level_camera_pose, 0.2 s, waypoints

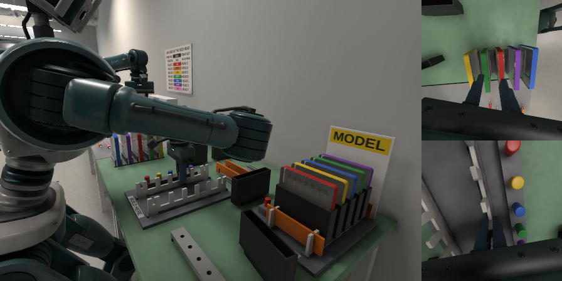R -92 321 640, 2 100 1, -55 0 83, 6. L -291 138 899, -1 100 0, -97 -1 -26, 30. Base. Camera 358, 0 28 96, 100 -1 0
R477580410502600501445500583006 L427534475499600500403499474030 B500500500

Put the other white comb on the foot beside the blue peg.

R477582410500600499445500584022 B499500500
